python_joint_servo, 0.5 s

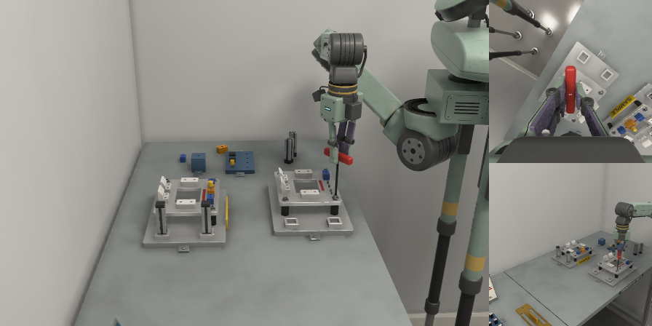R joints 45 118 -51 126 -44 100 143, 454 155 168, 0 0 -100, 73 68 0, 14. Torso joints 569. Base. Camera 527 1350 669, 11 -91 -40, -99 -12 -1
arm.servo_j([0.778, 2.058, -0.892, 2.198, -0.773, 1.745, 2.493])
arm.gripper.move(0.014)
torso.move(0.569)
base.move(0.000, 0.000, 0.000)

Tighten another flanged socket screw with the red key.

arm.servo_j([0.742, 2.029, -0.871, 2.179, -0.779, 1.793, 2.360])
arm.gripper.move(0.000)
